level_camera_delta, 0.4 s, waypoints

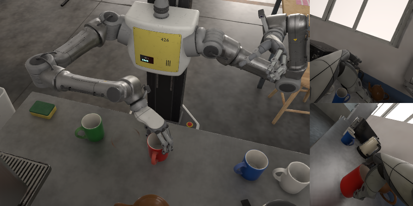R 13 804 502, 7 95 -30, 75 -25 -62, 75, tips 11 7 134, 24 100 138, 7 96 136, -11 97 131. L 318 540 618, -76 37 -54, -43 35 83, 104, tips 9 10 133, 25 -112 135, 7 -113 135, -11 -113 131. Camera 893, 0 76 65, 100 0 0

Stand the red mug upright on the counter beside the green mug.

R501473501500500500485t501534495i499490501m500484498r500500500 L500500501500500500500
